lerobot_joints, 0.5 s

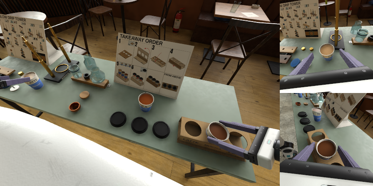R joints 0 54 -13 110 -89 56 -53, 433 -203 86, 32 71 -63, 91 -42 0, 96. L joints 28 102 -97 61 55 38 -120, 301 823 124, 77 25 -58, 31 -95 0, 110. Torso joints 374. Base. Head 23 52. Camera 140 29 576, 57 24 -78, 39 -92 0
{"right_j1.pos": -0.3, "right_j2.pos": 54.4, "right_j3.pos": -12.9, "right_j4.pos": 110.1, "right_j5.pos": -88.9, "right_j6.pos": 55.8, "right_j7.pos": -53.4, "right_grip.pos": 75, "left_j1.pos": 28.4, "left_j2.pos": 102.0, "left_j3.pos": -96.8, "left_j4.pos": 61.4, "left_j5.pos": 54.9, "left_j6.pos": 38.4, "left_j7.pos": -120.4, "left_grip.pos": 86, "t1.pos": 373.8, "forward.pos": 0.0, "left.pos": 0.0, "turn_left.pos": 0.0, "pan.pos": 22.8, "tilt.pos": 51.7}

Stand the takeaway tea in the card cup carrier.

{"right_j1.pos": -0.7, "right_j2.pos": 59.2, "right_j3.pos": -8.6, "right_j4.pos": 117.1, "right_j5.pos": -86.6, "right_j6.pos": 57.8, "right_j7.pos": -47.1, "right_grip.pos": 88, "left_j1.pos": 28.4, "left_j2.pos": 102.0, "left_j3.pos": -96.7, "left_j4.pos": 61.4, "left_j5.pos": 54.7, "left_j6.pos": 38.3, "left_j7.pos": -120.3, "left_grip.pos": 86, "t1.pos": 373.3, "forward.pos": 0.0, "left.pos": 0.0, "turn_left.pos": 0.0, "pan.pos": 22.7, "tilt.pos": 51.6}
